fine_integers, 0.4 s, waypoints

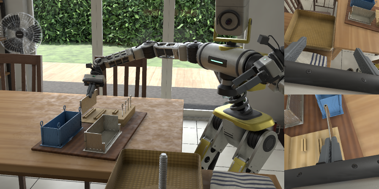R 508 -511 125, 54 56 -63, 73 -69 0, 2. L 339 357 367, 63 -48 -62, -63 -77 -4, 110. Base. Camera 1099 1088 635, -47 -83 -29, -87 49 1
50795,-51079,12539,-23548,-10167,-11281,241,33893,35709,36737,24527,-9050,12161,11000,0,0,0

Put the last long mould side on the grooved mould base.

51372,-43920,21274,-23431,-10201,-11285,0,33882,35725,36733,24525,-9050,12162,11000,-20,9,-1
